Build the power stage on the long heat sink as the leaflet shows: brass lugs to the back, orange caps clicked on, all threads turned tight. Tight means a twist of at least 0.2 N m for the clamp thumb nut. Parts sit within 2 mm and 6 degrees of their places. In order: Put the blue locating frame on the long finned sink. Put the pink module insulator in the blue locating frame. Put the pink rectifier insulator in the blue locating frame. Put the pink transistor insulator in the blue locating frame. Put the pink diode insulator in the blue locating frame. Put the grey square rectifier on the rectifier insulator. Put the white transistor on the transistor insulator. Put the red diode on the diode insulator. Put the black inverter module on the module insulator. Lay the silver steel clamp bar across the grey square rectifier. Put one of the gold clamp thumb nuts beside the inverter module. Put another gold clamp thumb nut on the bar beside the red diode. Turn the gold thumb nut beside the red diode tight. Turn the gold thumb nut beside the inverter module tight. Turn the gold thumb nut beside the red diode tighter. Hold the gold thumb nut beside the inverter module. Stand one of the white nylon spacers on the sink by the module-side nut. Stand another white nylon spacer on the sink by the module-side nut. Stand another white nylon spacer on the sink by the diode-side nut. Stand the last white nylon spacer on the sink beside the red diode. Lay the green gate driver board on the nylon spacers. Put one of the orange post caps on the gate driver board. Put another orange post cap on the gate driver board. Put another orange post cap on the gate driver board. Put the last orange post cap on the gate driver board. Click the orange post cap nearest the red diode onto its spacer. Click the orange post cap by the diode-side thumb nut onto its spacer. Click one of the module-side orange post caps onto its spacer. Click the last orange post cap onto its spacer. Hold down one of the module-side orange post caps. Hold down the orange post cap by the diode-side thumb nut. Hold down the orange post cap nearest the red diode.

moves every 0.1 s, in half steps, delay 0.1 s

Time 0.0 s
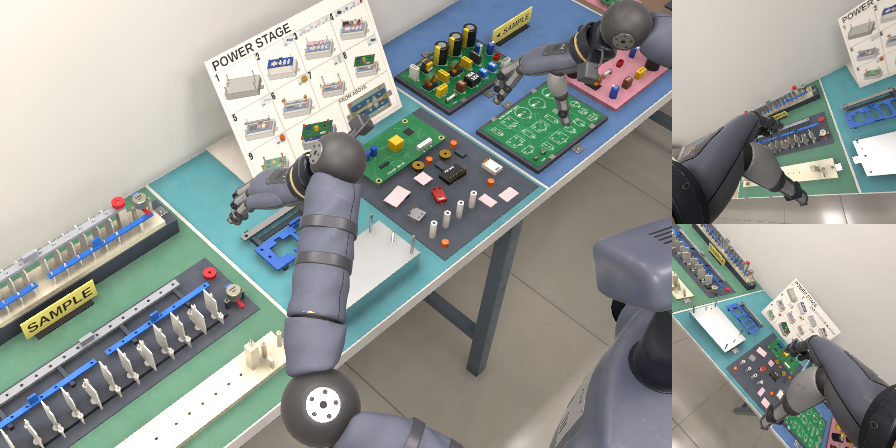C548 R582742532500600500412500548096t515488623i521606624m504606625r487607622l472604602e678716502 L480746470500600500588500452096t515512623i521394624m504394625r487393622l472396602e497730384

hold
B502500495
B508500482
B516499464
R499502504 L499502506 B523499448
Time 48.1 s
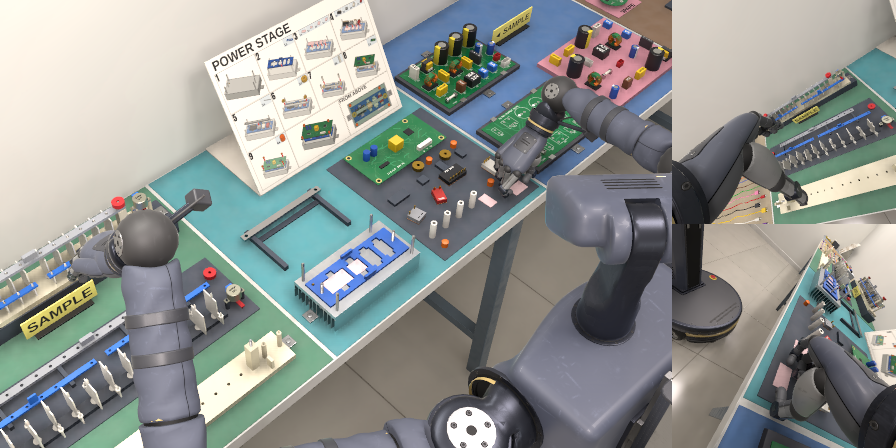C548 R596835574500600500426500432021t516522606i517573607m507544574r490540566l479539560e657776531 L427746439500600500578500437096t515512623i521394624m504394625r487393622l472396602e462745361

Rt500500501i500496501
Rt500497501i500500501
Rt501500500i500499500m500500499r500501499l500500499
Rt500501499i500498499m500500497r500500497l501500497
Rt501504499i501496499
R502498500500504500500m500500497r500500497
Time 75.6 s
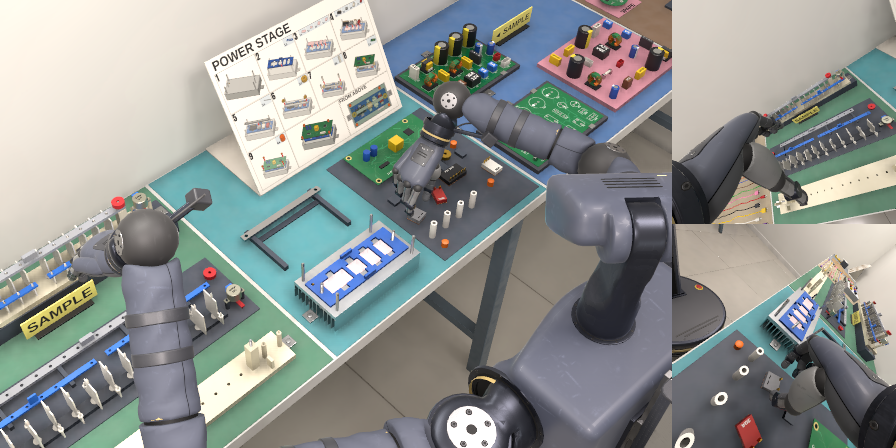C548 R542823552499600500441500419024t515520624i516574625m506544574r490540566l478539559e622781535 L427746439500600500578500437096t515512623i521394624m504394625r487393622l472396602e462745361

hold
hold
R500512502
R500524502
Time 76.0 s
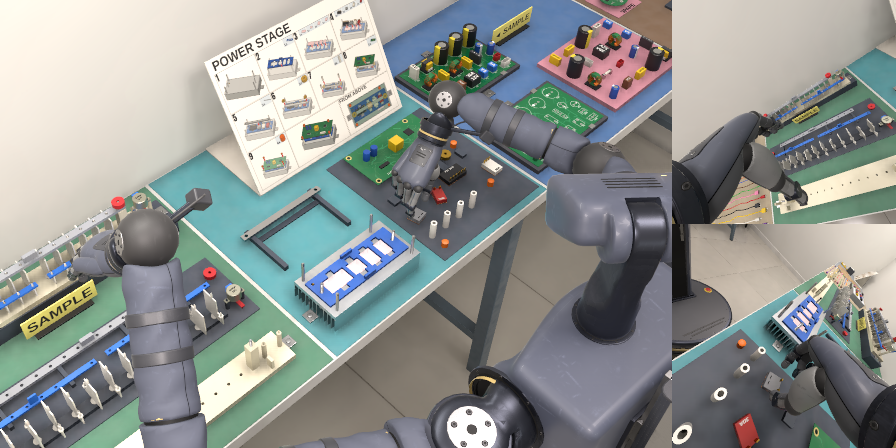C548 R542824552500600500444500417024t515520624i516574625m506544574r490540566l478539559e620781535 L427746439500600500578500437096t515512623i521394624m504394625r487393622l472396602e462745361

R500526500502500500500
R500520502
R500514502
R500510500
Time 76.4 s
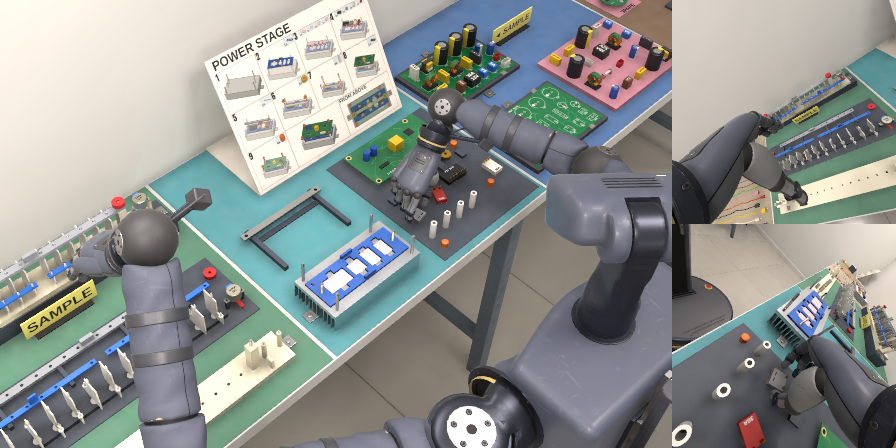C548 R542829552500600500444500417024t515520624i516574625m506544574r490540566l478539559e620782535 L427746439500600500578500437096t515512623i521394624m504394625r487393622l472396602e462745361

R500506500
hold
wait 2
Rt500505500i499496500
hold
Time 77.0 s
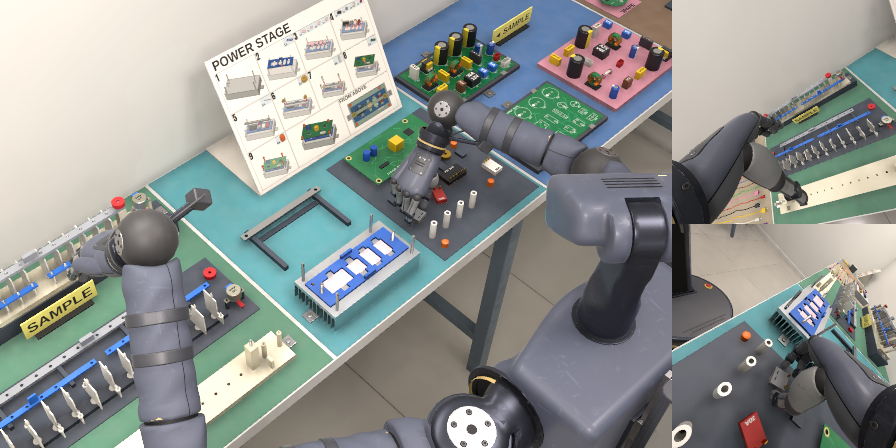C548 R542830552500600500444500417024t515520624i515574625m506544574r490540566l478539559e620783535 L427746439500600500578500437096t515512623i521394624m504394625r487393622l472396602e462745361

Ri500496500
Rt500504500i500496500
Ri500496500
Rt500503500i500496500
